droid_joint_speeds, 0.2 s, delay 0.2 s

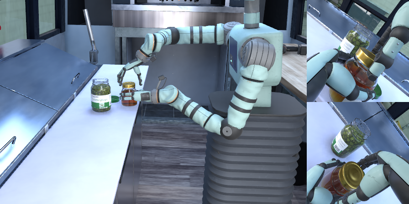R joints 88 27 -70 90 81 -98 106, 538 41 1013, -1 0 -100, 99 11 -1, 76, tips 13 -5 104, 18 84 106, 4 84 106. L joints 15 1 -25 105 -26 -45 136, 551 41 965, 73 -67 -15, -68 -73 0, 57, tips 14 -4 104, 17 -73 105, 3 -74 105. Torso joints 271. Camera 377 1508 1434, 4 -94 -33, -100 -5 2

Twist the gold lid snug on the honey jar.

[0.19, 0.04, 0.10, -0.05, 0.25, -0.13, -0.03, 0.00, 0.000, 0.000, 0.000, 0.000, 0.000, 0.000, 0.000, 0.000, 0.000, 0.02, 0.01, 0.01, 0.05, 0.09, -0.06, -0.05, 0.47, 0.000, 0.000, 0.000, 0.000, 0.000, 0.000, 0.000, 0.000, 0.000, 0.000]
